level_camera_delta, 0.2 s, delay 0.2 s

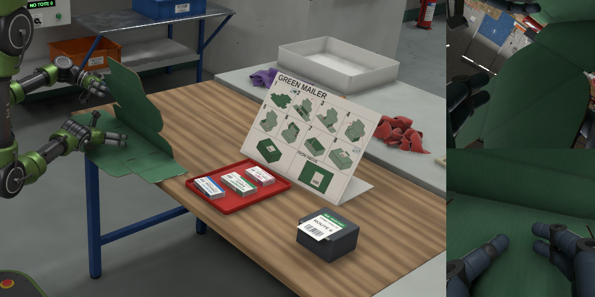R -286 948 1836, 71 37 59, 69 -26 -67, 25, tips 0 -22 145, 12 21 147, -12 21 147. L -327 833 1947, 69 2 -72, 63 49 61, 69, tips 0 44 146, 12 -43 146, -12 -43 147. Base. Camera 1748, 3 46 89, 100 -7 0

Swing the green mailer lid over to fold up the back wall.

R499508500498500500513t500486502i500500500m500500500 L578510558479493532501t500501500i500500500m500499500 B500500500
